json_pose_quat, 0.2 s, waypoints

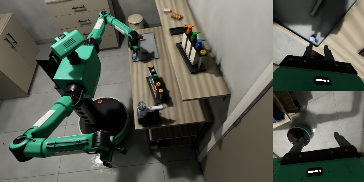R 403 -564 331, 0 0 -100, 0 -100 0, 110. L 385 424 85, 0 -1 -100, 61 -79 1, 40. Base. Camera 650 -773 1250, -15 55 -82, 99 11 -10
{"right": {"position": [0.403, -0.564, 0.331], "rotation": [0.001, -1.000, 0.000, 0.001], "gripper": 0.110}, "left": {"position": [0.385, 0.424, 0.085], "rotation": [0.006, 0.946, 0.324, -0.003], "gripper": 0.040}, "base": [0.000, 0.000, 0.000]}

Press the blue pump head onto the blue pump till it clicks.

{"left": {"position": [0.372, 0.446, 0.069], "rotation": [0.006, 0.943, 0.332, -0.003]}}
